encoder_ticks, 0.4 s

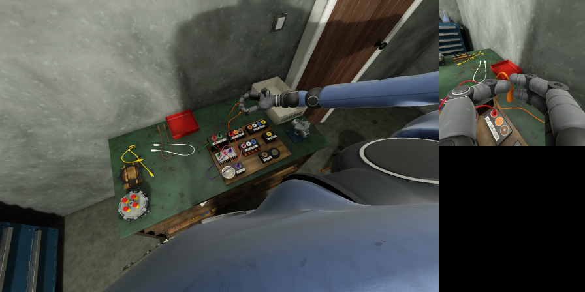R joints 54 84 -93 111 5 18 151, 685 -405 1094, 60 71 -37, 77 -63 4, 0, tips 0 -13 159, 15 4 161, -15 12 161. Torso joints 943. Base. Head -24 58. Camera 117 -38 1744, 48 -21 -85, -40 -92 0
2665,3004,992,3315,2105,2249,3762,0,0,-13,159,15,4,161,-15,12,161,943,0,0,2048,1780,2708

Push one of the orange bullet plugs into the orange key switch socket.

2589,2905,896,3211,2324,2300,3738,0,0,-9,157,15,1,159,-15,8,159,942,0,0,2048,1780,2708
